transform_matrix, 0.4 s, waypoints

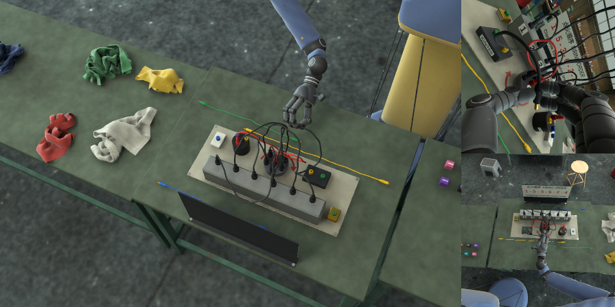R 618 -384 1017, 92 7 -39, 37 -46 81, 7, tips 0 -16 158, 15 13 160, -15 14 160. Base. Camera 1499 12 2623, -36 -31 -88, -50 86 -9
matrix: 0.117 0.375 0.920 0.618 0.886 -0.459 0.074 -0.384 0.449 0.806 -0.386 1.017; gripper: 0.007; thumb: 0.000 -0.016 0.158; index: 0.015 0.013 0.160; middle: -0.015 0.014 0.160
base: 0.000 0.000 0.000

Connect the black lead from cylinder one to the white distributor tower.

matrix: 0.137 0.163 0.977 0.649 0.466 -0.881 0.081 -0.399 0.874 0.444 -0.197 1.007; gripper: 0.000; thumb: 0.000 -0.008 0.153; index: 0.015 0.007 0.156; middle: -0.015 0.007 0.157
